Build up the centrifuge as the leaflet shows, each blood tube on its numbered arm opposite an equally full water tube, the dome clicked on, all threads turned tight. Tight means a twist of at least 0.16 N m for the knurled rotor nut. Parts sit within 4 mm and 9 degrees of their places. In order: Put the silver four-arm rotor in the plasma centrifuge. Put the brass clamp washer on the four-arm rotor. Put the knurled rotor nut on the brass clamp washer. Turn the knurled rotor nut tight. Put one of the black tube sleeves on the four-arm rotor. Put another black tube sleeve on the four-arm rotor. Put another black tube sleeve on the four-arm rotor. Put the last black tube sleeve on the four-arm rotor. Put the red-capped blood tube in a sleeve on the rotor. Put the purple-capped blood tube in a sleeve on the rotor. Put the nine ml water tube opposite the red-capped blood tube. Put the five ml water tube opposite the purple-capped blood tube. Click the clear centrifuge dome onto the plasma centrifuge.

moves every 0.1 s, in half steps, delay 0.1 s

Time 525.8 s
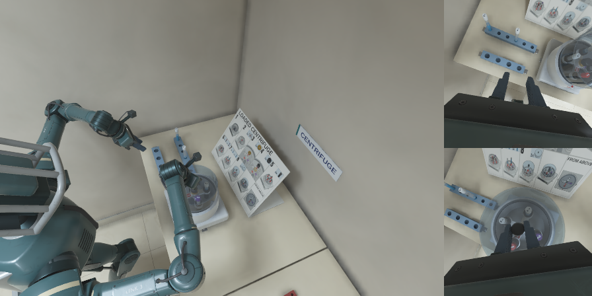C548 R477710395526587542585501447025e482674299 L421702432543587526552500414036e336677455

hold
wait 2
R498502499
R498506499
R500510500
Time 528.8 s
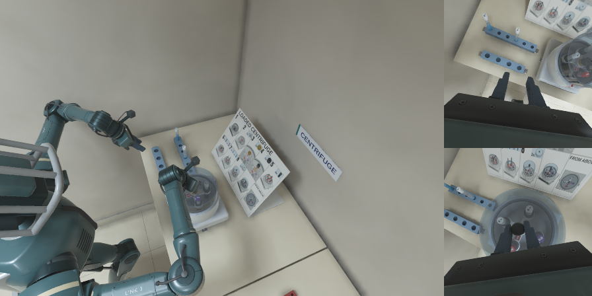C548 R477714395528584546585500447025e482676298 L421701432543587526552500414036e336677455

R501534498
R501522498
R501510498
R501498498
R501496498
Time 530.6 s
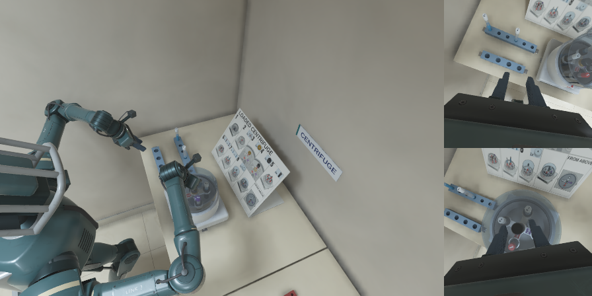C548 R478708393527586543584500446046e482673297 L421702432543587526552500414036e336677455

R509464436500512500500
R513476420500514500500
R515488409498516499500
R515496402497518501500
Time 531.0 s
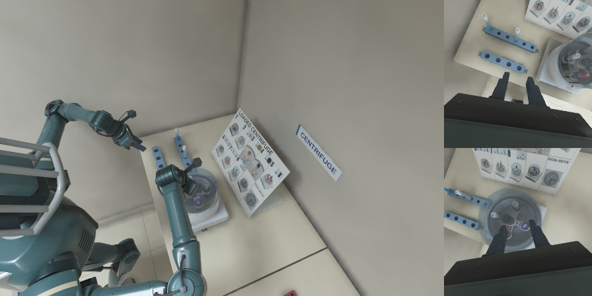C548 R480702379531586540579500439046e483670283 L421701432543587526552500414036e336677455

R514498401499518502500
R514500401500518500500
R515502402498518499500
R515502402499520502500
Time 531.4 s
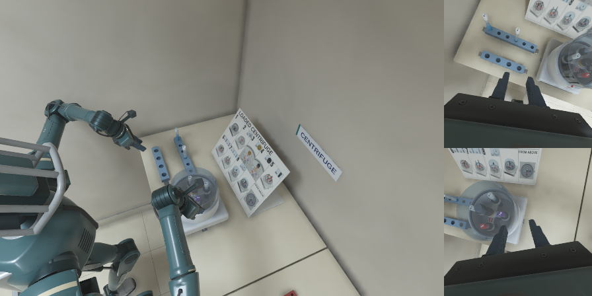C548 R483701358536586536570500429046e482672264 L421701432543587526552500414036e336677455

R515500399499520502500
R515500399498518499500e468504408
R515500402498516499500
R513500412499516502500
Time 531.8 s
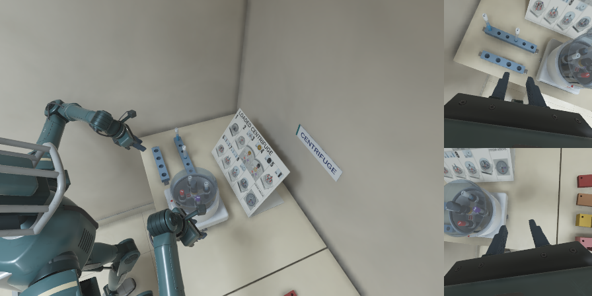C548 R487702336540586530560500420046e475673245 L421701432543587526552500414036e336676455

R510502427499514502500
R507500450498510499500
R505500467498506499500
R503500485
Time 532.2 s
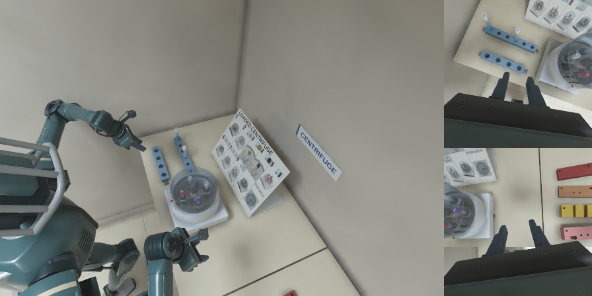C548 R489702322543586526553500415046e469675235 L421701432543587526552500414036e336676455

R501500496
hold
R500500500
hold
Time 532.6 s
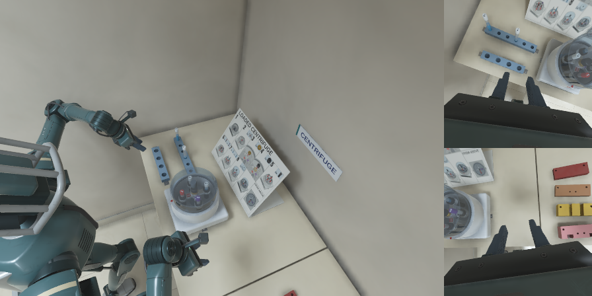C548 R489702321543587526552500415046e469675234 L421702432543587526552500414036e336676455

hold
hold
hold
hold
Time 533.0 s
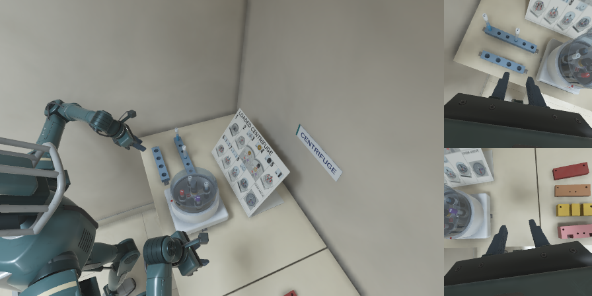C548 R489702321543587526552500415046e469675234 L421701432543587526552500414036e336676455

hold
hold
hold
hold
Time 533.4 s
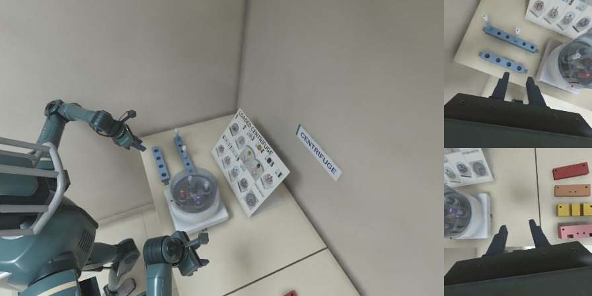C548 R489702321543587526552500415046e469675234 L421701432543587526552500414036e336676455

done
